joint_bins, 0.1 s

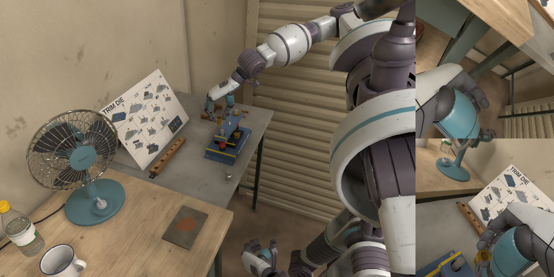R joints 68 89 -74 135 55 -45 36, 486 -331 1047, 5 1 -100, 92 38 5, 18, tips 22 39 153, 34 77 155, 9 78 154. L joints -16 49 -39 126 36 -23 77, 220 25 778, -20 -90 -39, -87 -2 49, 40, tips 21 -27 153, 30 -88 155, 6 -88 154. Torso joints 557. Base. Camera 211 596 1695, 26 -74 -62, -95 -31 -4

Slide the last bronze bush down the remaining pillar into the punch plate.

127 128 128 131 127 129 127 8 128 128 128 128 128 128 128 128 128 128 128 128 128 128 128 128 87 128 128 128 128 128 128 128 128 128 128 128 128 128
